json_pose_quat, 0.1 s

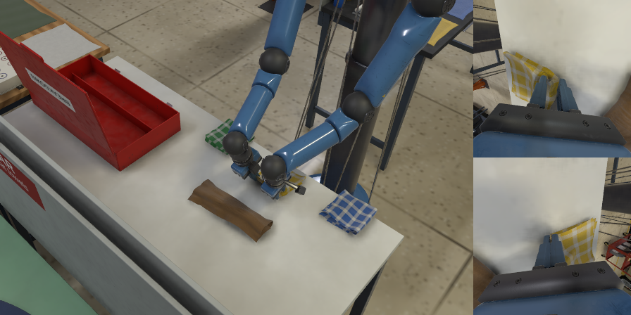R 456 -53 23, -39 8 -92, -92 0 39, 4. L 459 54 28, -38 -13 -92, 92 0 -39, 24. Base. Camera 1365 650 1305, -52 -45 -72, -67 74 3
{"right": {"position": [0.456, -0.053, 0.023], "rotation": [0.115, 0.686, -0.699, -0.166], "gripper": 0.004}, "left": {"position": [0.459, 0.054, 0.028], "rotation": [0.095, -0.682, -0.702, 0.183], "gripper": 0.024}, "base": [0.000, 0.000, 0.000]}

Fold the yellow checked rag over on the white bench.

{"right": {"rotation": [0.097, 0.682, -0.701, -0.182], "gripper": 0.000}, "left": {"rotation": [0.092, -0.682, -0.701, 0.186], "gripper": 0.030}}
